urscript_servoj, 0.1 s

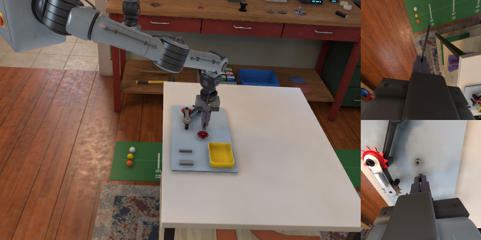R joints 67 41 -92 59 -66 -5 52, 544 -384 48, 0 0 -100, 81 -59 0, 7. L joints 74 31 -88 67 -78 -10 152, 568 246 129, 0 0 -100, 47 -88 0, 3. Torso joints 525. Base. Camera -372 -1293 984, 53 61 -59, 79 -61 7
servoj([1.1688, 0.7201, -1.6097, 1.0217, -1.1525, -0.0948, 0.9138]) # right
rq_move(237) # right
servoj([1.2888, 0.5480, -1.5392, 1.1649, -1.3648, -0.1725, 2.6588]) # left
rq_move(246) # left
set_torso([0.525])
set_base([0.000, 0.000, 0.0000])

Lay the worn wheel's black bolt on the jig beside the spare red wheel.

servoj([1.1559, 0.7078, -1.6130, 0.9978, -1.1358, -0.0926, 0.9025]) # right
rq_move(254) # right
rq_move(255) # left
